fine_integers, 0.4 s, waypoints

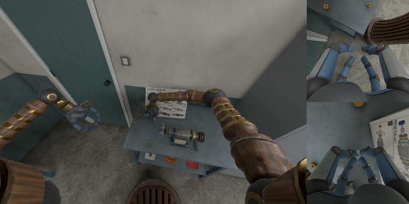R 698 19 60, 1 5 -100, 34 -94 -4, 18, tips 0 -19 176, 20 0 177, 0 18 176, -20 -1 177. L 494 400 285, 0 -43 -90, -48 -79 38, 37, tips 0 29 179, 29 0 179, 0 -28 179, -29 0 179. Base. Head 0 46. Camera 118 5 896, 69 0 -72, 0 -100 0
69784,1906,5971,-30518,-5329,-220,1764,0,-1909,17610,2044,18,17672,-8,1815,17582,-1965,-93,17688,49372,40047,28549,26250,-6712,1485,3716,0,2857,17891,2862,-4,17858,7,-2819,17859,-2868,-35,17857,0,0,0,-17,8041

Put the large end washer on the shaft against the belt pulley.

67933,-7074,8350,-28241,-4676,-954,283,0,-1098,17119,544,17,16779,-6,513,16782,-363,8,16787,49353,39904,28607,26270,-6717,1473,3751,0,2872,17890,2865,-3,17864,7,-2850,17873,-2869,-34,17863,-3,15,1,-43,8067
